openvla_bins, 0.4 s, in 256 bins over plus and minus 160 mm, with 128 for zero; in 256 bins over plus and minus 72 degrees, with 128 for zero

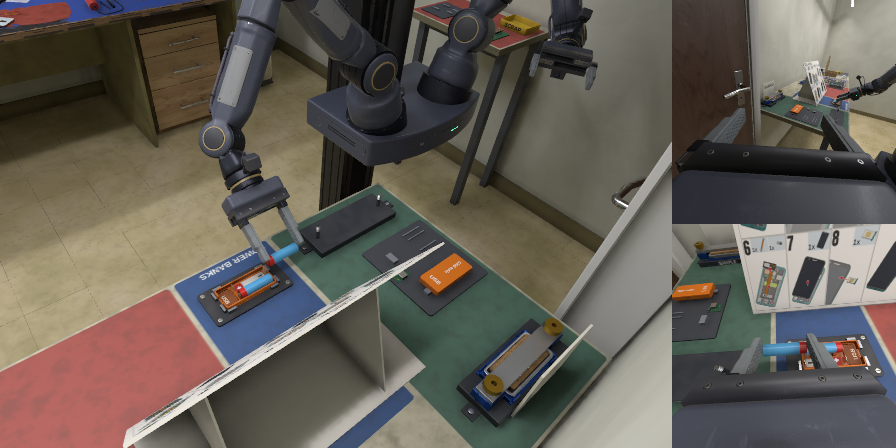R -101 41 845, 49 87 -3, -76 41 -50, 64. L 506 -331 1040, -40 67 -63, -92 -32 24, 110. Camera 690, 7 -72 -69

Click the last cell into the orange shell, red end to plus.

79 137 119 127 128 128 125 127 128 128 128 128 128 255
